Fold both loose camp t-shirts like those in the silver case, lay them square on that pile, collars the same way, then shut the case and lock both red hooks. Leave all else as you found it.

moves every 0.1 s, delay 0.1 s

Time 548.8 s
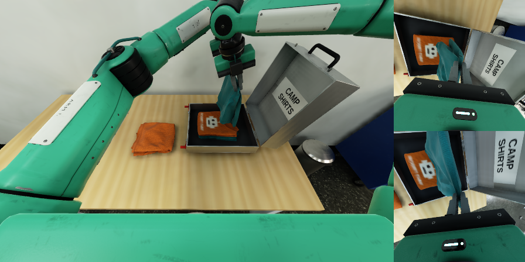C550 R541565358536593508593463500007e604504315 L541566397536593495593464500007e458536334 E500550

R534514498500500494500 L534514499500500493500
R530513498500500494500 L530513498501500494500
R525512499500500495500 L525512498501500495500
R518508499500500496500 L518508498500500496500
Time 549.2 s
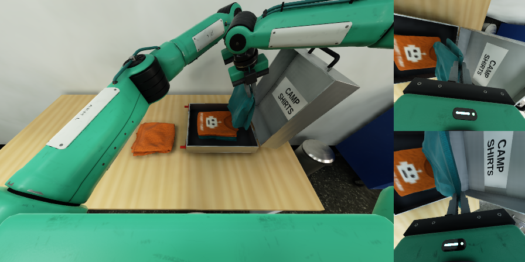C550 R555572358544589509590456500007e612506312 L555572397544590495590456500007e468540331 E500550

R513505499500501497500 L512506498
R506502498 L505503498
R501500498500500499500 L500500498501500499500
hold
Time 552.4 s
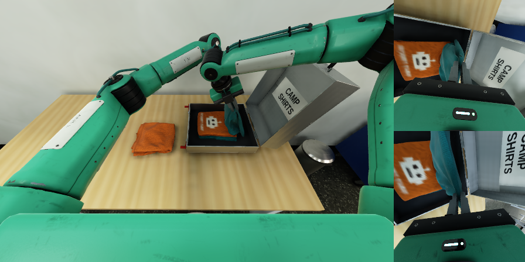C550 R541589358551586508586449499007e597513323 L541590397550586495586449500007e447555336 E500550

R478511499 L477511499
R479511500501500499500 L478511499
R480513499e476507509 L480512498500501498500
R481513499500499499500 L481513498
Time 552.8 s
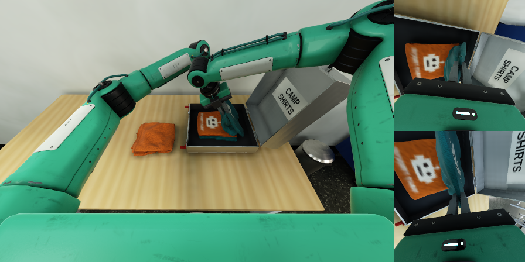C550 R532595358552585509585447499007e588516327 L532595397552585495585448500007e437560336 E500550

R481513499500499499500 L481514499
R482515499500500499500 L481514499500500499500
R482516499500500498500 L482516499
R482516500 L482516499500500498500
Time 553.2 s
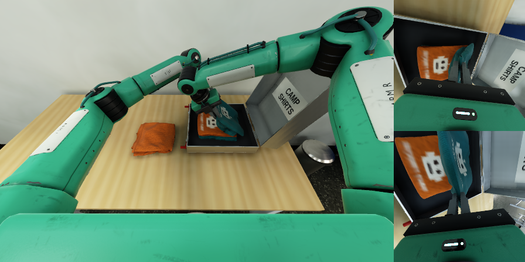C550 R524601358554584509584446500007e579520330 L524601397554584495584446500007e429565335 E500550

R483517499500500499500 L483516499
R485518499 L484517499
R485518499500500499500 L485518499500500499500
R486518500501500499500e479513504 L486518498
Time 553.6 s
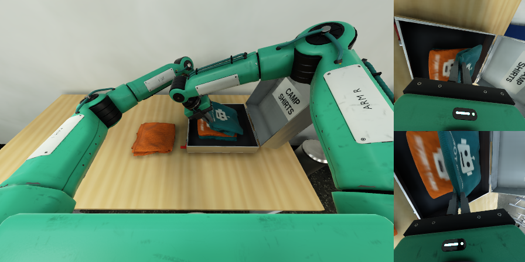C550 R517609358555583508583445500007e571525333 L517609397555583495583445500007e422570333 E500550

R487518499501500499500 L486517499500500499500
R488517499500500499500 L488518499500500499500
R490516499500500499500 L490516499
R492515499 L492514499500500499500
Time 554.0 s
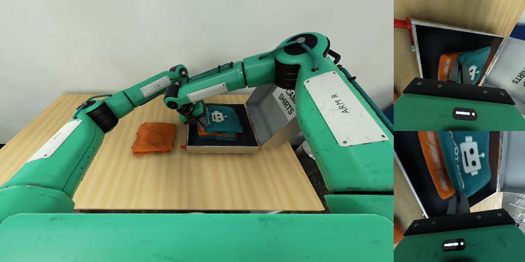C550 R511617358557582508582443500007e563531334 L511617397556582494583444500007e417574331 E500550

R495510499 L494510498
R497507499 L497507499
R499503499 L499503499
hold
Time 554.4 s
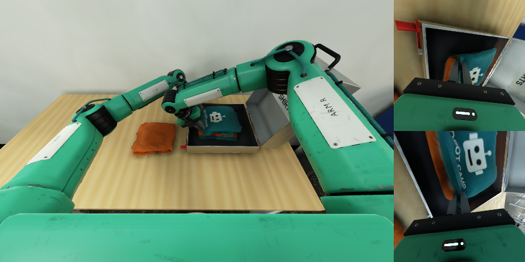C550 R509621358557582508582443499007e560534335 L509621397557582494582443500007e415577330 E500550

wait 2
R500499499
R500499499500500499500
L501499500
hold
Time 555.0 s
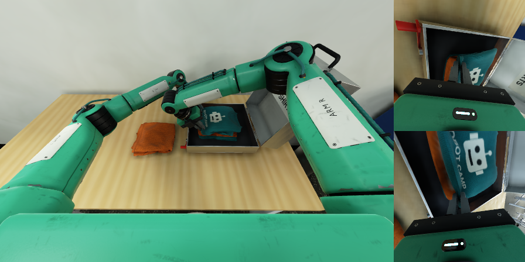C550 R509621358558581509582442499007e559535335 L509621397557582494582443500007e415578330 E500550

hold
hold
R499499499 L500499499
R498499499 L499499499
R496499498500501500500 L497499498500501499500
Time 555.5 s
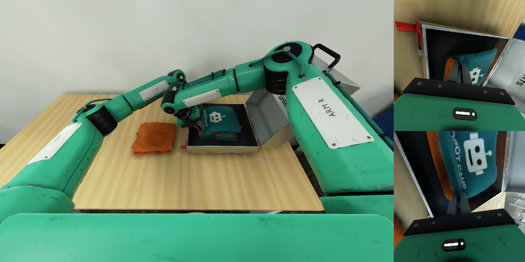C550 R508621358558581509582442499007e559535335 L509621397557582494582443500007e416578330 E500550

R495499498500502501500 L497499498500502499500
R494499498500502501500 L497499498500502500500
R494499498500502500500 L497499498500502500500
R495499498 L497499498500502500500
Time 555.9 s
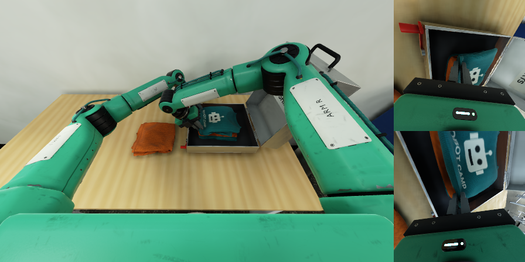C550 R506621358557582507582443498007e557536335 L508621397557582493582442498007e415578330 E500550

R495499498500502500500 L496499498
R496499498 L497498498500501500500
R497499498
L500499499500501500500
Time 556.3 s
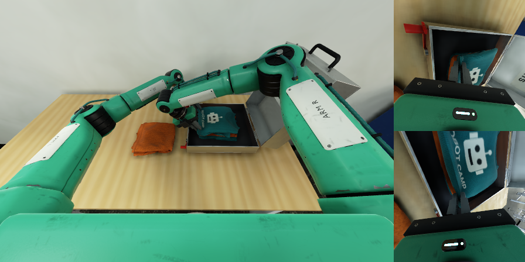C550 R504621358557582506582443496007e555537335 L506621396557582492582442496007e414578330 E500550

R500499499
hold
hold
R500499499501501500517 L500499498501500500517
hold
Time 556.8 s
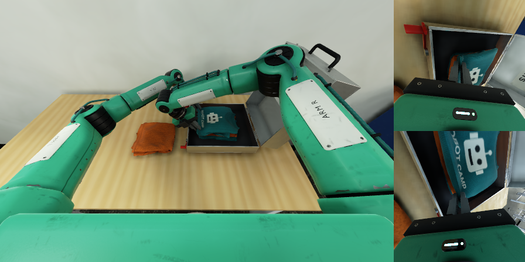C550 R504621358557582506582443496007e555537335 L506621396557582491582442496007e414578330 E500550

R501499499500500500500
L501499499
hold
hold
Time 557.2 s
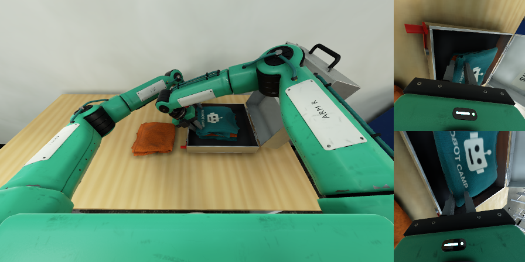C550 R504621358557582506582443495024e555537335 L506621396557582492582442496024e414578329 E500550

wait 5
R498495500e496497499 L498495499
R495490500 L495489500499500500500
R490483499 L490483500
R487479498 L487480500
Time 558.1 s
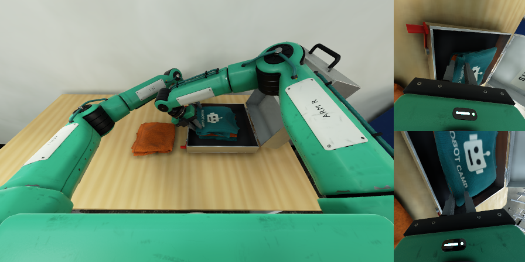C550 R503619358557582506582443495024e554535334 L505620396557582491582442496024e413577329 E500550

R485477499 L485477500
R485476500500499500503 L484475500500500500503
R485476499500499501500 L485476499500500501500
R485477498500500502500e489490496 L484476499500500502500
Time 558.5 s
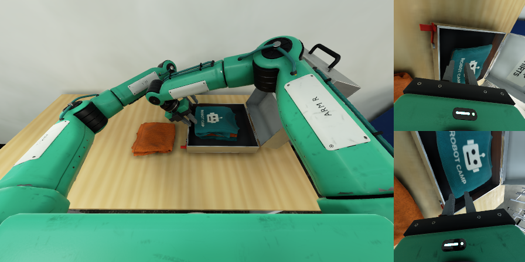C550 R496610358557582506582443496026e550531333 L499611397557581491582442496027e409573329 E500550

R484477497500500505500 L484476498500500505500
R484478494500500508500 L483477496500500509500
R485479492501500512500 L484478495501500512500
R486480491501499514503 L485480495501499514503
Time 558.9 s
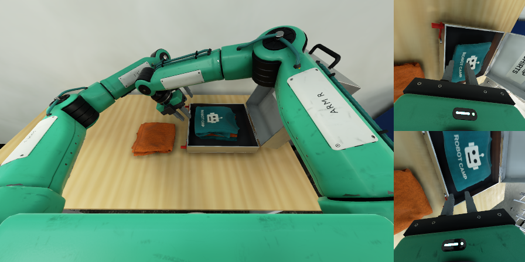C550 R489601357552585506586448496027e548527332 L491601396551585491586448496027e405566329 E500550

R489484492501499513500 L488484495501499513500
R492489494501500510500 L491488496501500510500
R496495497 L495494498500500506500
L499497499500500502500
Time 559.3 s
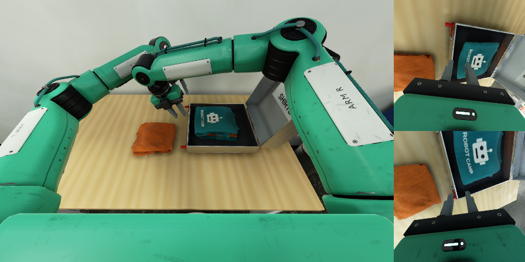C550 R484594354536593508593465496030e554524332 L485594395536593493593464496030e404557330 E500550

hold
hold
hold
hold
hold
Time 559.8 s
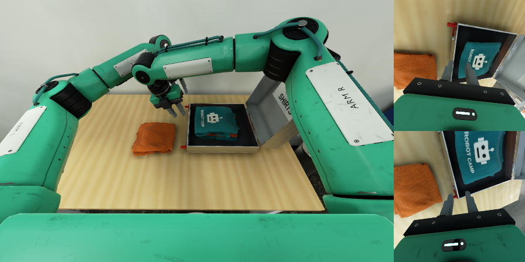C550 R484594354535593507594465496030e554524332 L485594395534594493594466496030e405556330 E500550

L502500499
hold
L502499498
hold
hold
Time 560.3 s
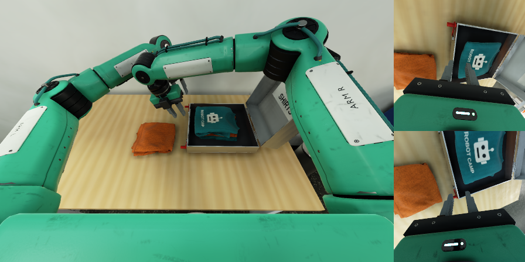C550 R484594354535593507594465496030e554524332 L485594395534594493594466496030e405557330 E500550

R497499493500499504500 L496500494500500504500
R492501488500499509503 L491501488500500508503
R488505482500499513500e513503502 L486504481501499512500
R485509479501498516500e516507503 L482508478501498516500
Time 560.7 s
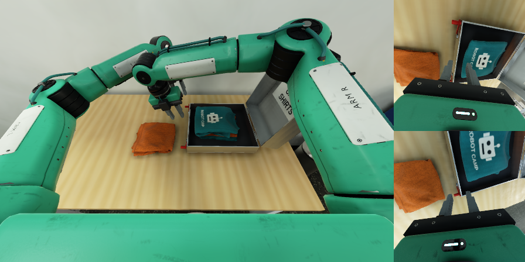C550 R481595351527596508596474497033e556524332 L483595391527596493596473497033e404555329 E500550

R484512479501498517500 L481512477500498517500
R485516482500498517500 L483515480500498517500
R487520485500498517500 L484519483500498517500
R489523488500498516503 L486522485500499516503
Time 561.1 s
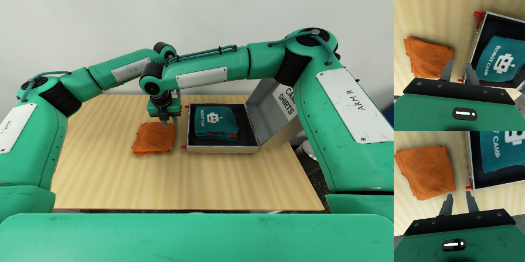C550 R474601343502600509600498500033e563528334 L475601383503600495600497500033e400553328 E500550

R491528490500498515500 L488527486500499516500
R492532491500498514500 L490531489500498515500
R495529494500498512500e515524502 L492529492500498511500
R497522496500499509500e510517501 L495521495500499508500
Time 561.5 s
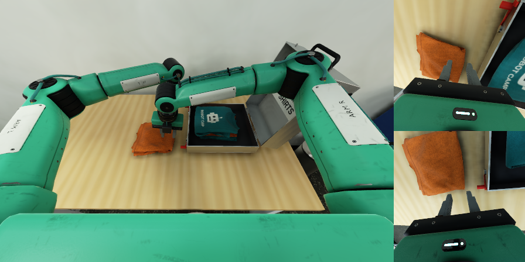C550 R470613339481598508598519503036e571539336 L469613378481598495598519502036e402554329 E500550

R499511498e506512501 L497511496
hold
hold
hold
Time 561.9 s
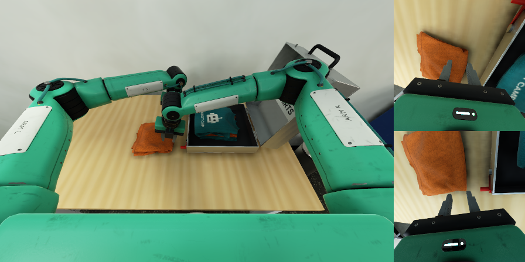C550 R469618338475597508597525503036e574544336 L468618377476597494597524503036e403556329 E500550

hold
R501499499
hold
L500498500
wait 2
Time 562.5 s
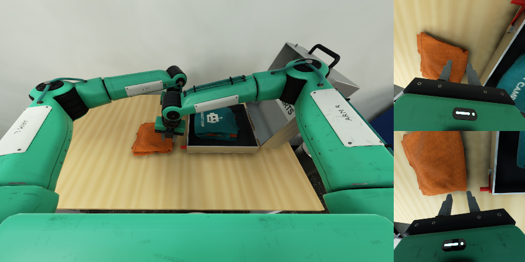C550 R469618338475597508597524503036e574544336 L468618377476597494597524503036e403556329 E500550

hold
R500506499 L500506499
R499514499 L500514499
R498521500 L500521498
R498525500500501500500 L499524499
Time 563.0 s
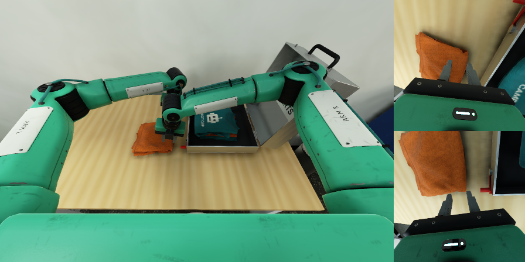C550 R469621338475597508597524503036e573546336 L468621377476597494597524503036e403557330 E500550

R498526499 L499526498500501501500
R498525499501501500500e493513501 L500525498
R499522499 L500522498
R499517499 L500517499
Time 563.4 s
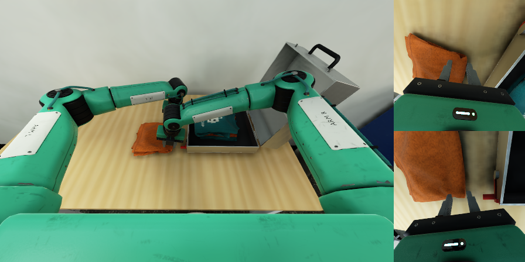C550 R468632338476597508597524502036e571552337 L467632377475597494597525502036e404563329 E500550

R500509499 L500509499
L501502499500500500497
L500498499500500500509
R500499499
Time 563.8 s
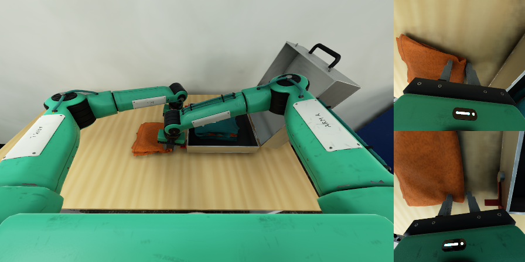C550 R467636338476597509597524502036e570555337 L467636377475597494597525502033e405565329 E500550

hold
L501499499
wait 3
L500500499
R500500499 L500501499
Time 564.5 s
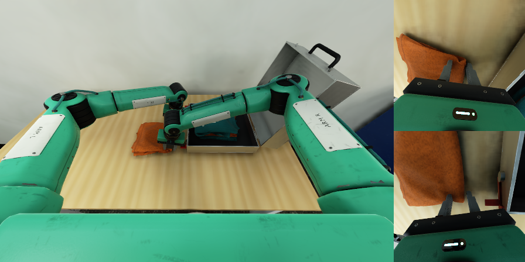C550 R467636338476597509597524502036e570555337 L467636377476597494597525502035e405565329 E500550

R500501499 L500502499
R500502499 L500502499
R500502500 L500501499
L500501499
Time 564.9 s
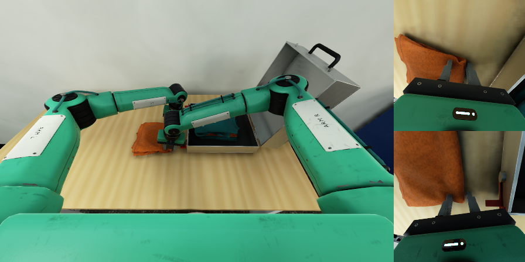C550 R467637338476597509597524502036e569555337 L467637377475597494597525502035e405566329 E500550

R500501499 L499502499
R500502499 L499502499
R500502499500500500494 L500502499500500500493
R500501499 L500501499500500500495
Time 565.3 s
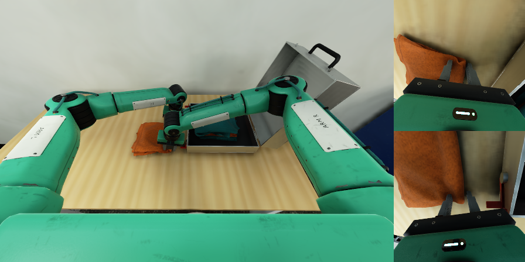C550 R467638339476597509597524502036e569556337 L467638377476597494597525502034e404566329 E500550

R499500499500500500494 L499501498500500500495
R499500500
R499501500500500500490 L499501499500500500490
R499501499500500500490 L499501499
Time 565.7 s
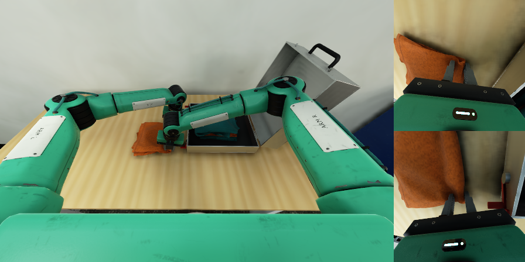C550 R466638339476597508597524502017e568556337 L466639377476597494597525502020e404566329 E500550

R499502499500500500496 L499501499500500500490
L498501499500500500490
R500501499500500500493
R500501499500500500493
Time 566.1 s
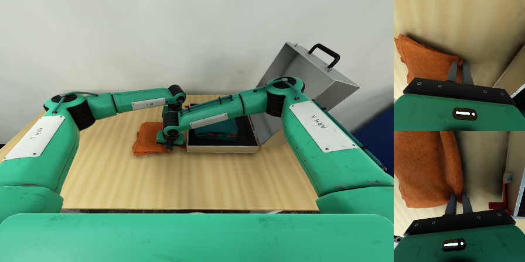C550 R466638339475597509597525502010e568557337 L465639377475597494597525502012e404566329 E500550

R500500500500500500504 L500499499
hold
L500500499500500500503
hold
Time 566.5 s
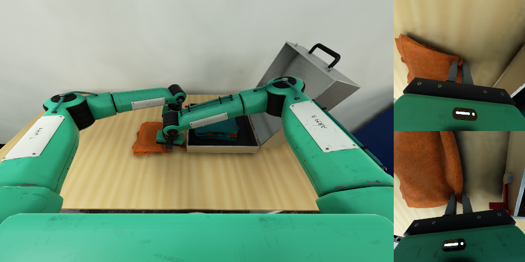C550 R466638339475597509597525502014e568557337 L466638377475597494597525501011e404566329 E500550

hold
L500500500500500500497
R501499499500500500493 L500500500500500500493
R501499499500500500493 L500500499500500500494
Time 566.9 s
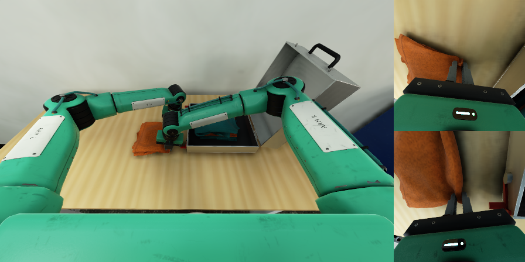C550 R466638339475597509597525502014e568557337 L465638377475597494597525501009e404566329 E500550

R500500499500500500493 L501500499500500500495
hold
hold
hold
R499497499 L499496499
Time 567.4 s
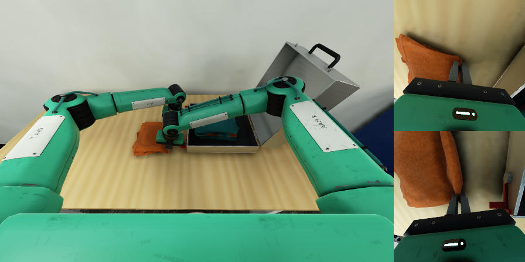C550 R466638339475596509597525502008e568557337 L465638377475597494597525501007e404566329 E500550

R498492499500500499500 L497492499501500499500
R495486499500501498500 L494485499501500498500
R493480500500501498500 L493479500501500498500
R491474499500501498500 L492473500500501497500
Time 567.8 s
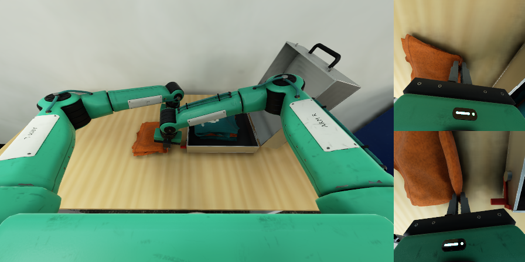C550 R464634339477597509597523501007e566555337 L464634377477597495597523501007e401564328 E500550

R490470499500501497500 L490470499500501497500
R489468500500500496500e484480499 L489468500500500496500
R488467500499500496500e481478498 L488467500500500496500
R487467501499500496500 L487467500500500496500
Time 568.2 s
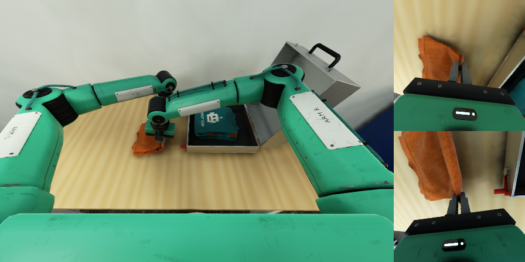C550 R460621339482598509598518501007e561547337 L459622377482598495598518501007e395559325 E500550

R487467501500500495500 L487466501500500495500
R488466501501500495500 L488467502500500495500
R488466501500500495500 L489467502500500495500
R490466502500500495500 L490467502500500495500
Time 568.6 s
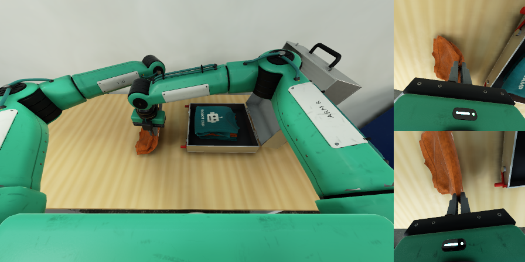C550 R454607340489599509599511500007e553539335 L453608378489599495599511501007e388553322 E500550

R492467502500500495500 L493466502500500494500
R496467503500500495500e486481494 L496467502500500495500
R500466503500500495500e489481494 L499466503500500496500
R503466504501500496500e493481494 L503466504500500496500
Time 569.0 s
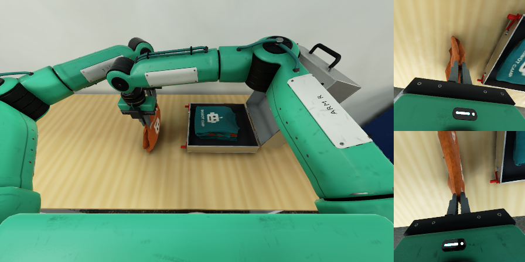C550 R451594342497600508600503500007e546532333 L451594380497600495600503500007e385549319 E500550

R505467505500500496500 L505467505500500496500
R507467506500500496500 L507467507500500496500
R508469507500500496500 L508469507500499496500
R509472506500499497500 L508472507500499496500
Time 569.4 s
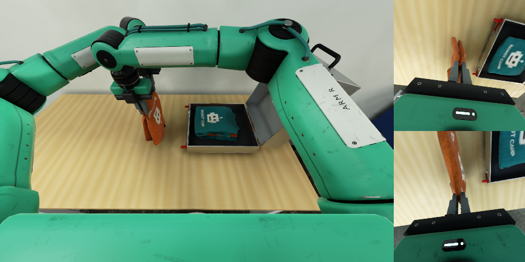C550 R453580345503600509600497500007e544524330 L452580383503600495600497501007e386544320 E500550

R509476505500499498500 L508476505500500497500
R508483505500500498500 L508482504500500498500
R506488503 L506488503
R503493500500500499500 L503493501
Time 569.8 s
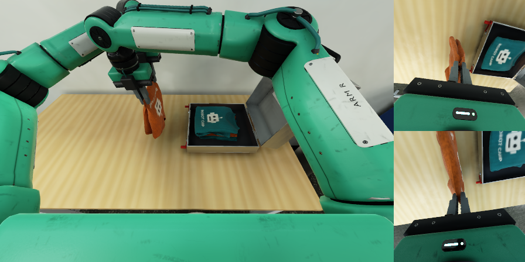C550 R456572348506599508600494501007e545519329 L455572385507600495600493501007e389540322 E500550

R502497499
hold
hold
hold
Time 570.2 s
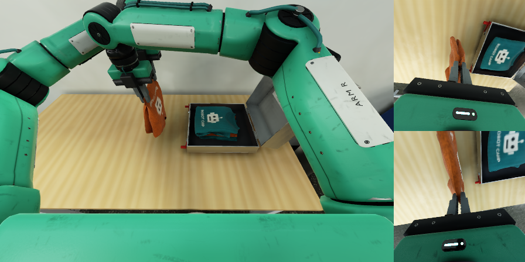C550 R456571348507599508600493501007e545519329 L455571386507600495600493501007e390539322 E500550

hold
L502499498
hold
hold
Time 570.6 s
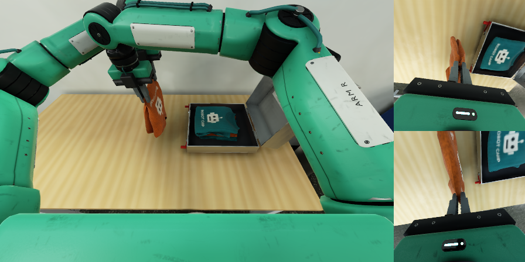C550 R456571348507599508600493501007e545519329 L455571385507600495600493501007e390539322 E500550

L501499499
hold
hold
hold
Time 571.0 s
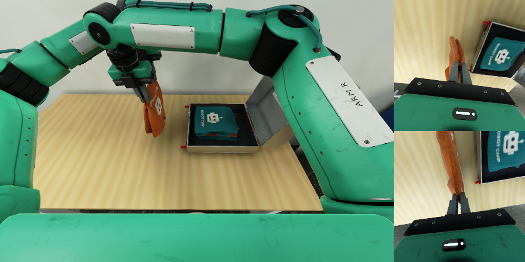C550 R456571348507599508600493501007e545519329 L455571385507600495600493501007e390539322 E500550

hold
hold
hold
hold
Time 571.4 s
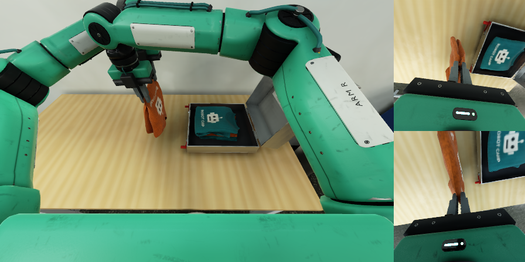C550 R456571348507599508600493501007e545519329 L455571385507600495600493501007e390539322 E500550

hold
hold
hold
hold
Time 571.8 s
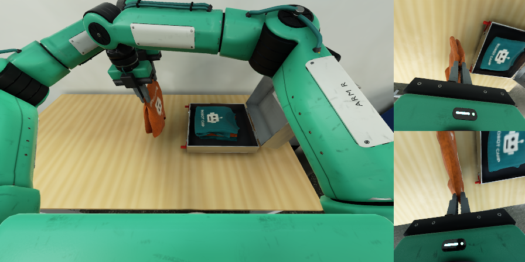C550 R456571348507599508600493501007e545519329 L455571385507600495600493501007e390539322 E500550

hold
hold
hold
hold
R505495500 L505495500500500499500
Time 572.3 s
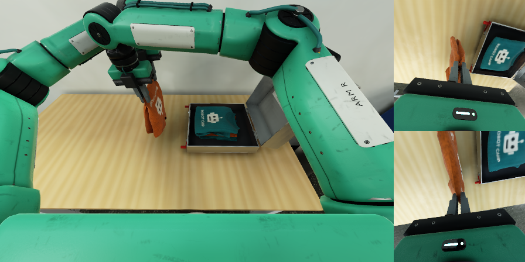C550 R456571348507599508600493501007e545519329 L455571385507600495600493501007e390539322 E500550

R510491502500500499500e505494499 L510491502500500498500
R517486503500500498500 L517486503500500498500
R522482504501500498500 L522482505501500498500
R527478506500500497500 L527478507501500497500
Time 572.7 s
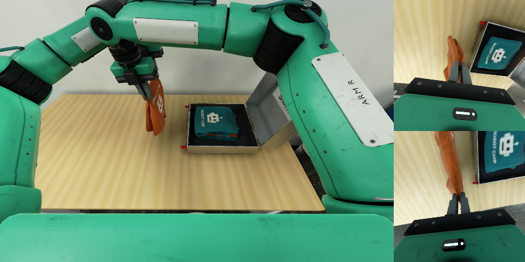C550 R460568349509599508600491501007e547516328 L459568387509599495600491501007e393538323 E500550

R531476506500500496500 L531477507500500496500
R533478506500500496500 L534479507500500496500
R535481506500500496500e524490497 L536481507500500496500
R537487505500500496500e525492498 L537486506501500496500
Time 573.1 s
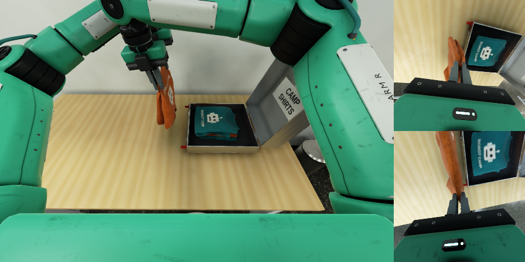C550 R472559352513599509599487501007e556512328 L471559390514599495599486501007e404534328 E500550

R537492504500500496500e526489495 L537492504501500497500
R538496504500500496500e527486493 L538496504500500497500
R539497503500500497500e529490494 L539498503500500496500
R541499502500500497500e531497496 L540499503501500496500
